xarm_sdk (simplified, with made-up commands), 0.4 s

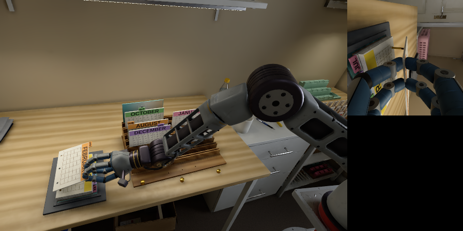R 1109 -241 897, 96 0 -29, 29 3 96, 0, tips 19 -7 145, 18 5 145, -18 6 146, -18 -6 146. Base. Camera 950 209 1458, -19 -79 -58, -98 16 10
arm.set_servo_cartesian([1109.3, -240.6, 897.1, 107.1, 1.6, 90.5])
arm.set_gripper_position(0)
arm.move_thumb(18.6, -6.8, 145.5)
arm.move_index(18.4, 5.1, 144.9)
arm.move_middle(-18.4, 5.7, 145.6)
arm.move_ring(-18.4, -6.3, 146.1)
base.move(0.0, 0.0, 0.0)

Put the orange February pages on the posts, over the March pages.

arm.set_servo_cartesian([1109.3, -241.1, 883.8, 107.1, 1.6, 90.1])
arm.move_thumb(18.6, 22.4, 125.9)
arm.move_index(18.4, -30.9, 117.9)
arm.move_middle(-18.4, -33.9, 115.9)
arm.move_ring(-18.4, 34.2, 113.6)
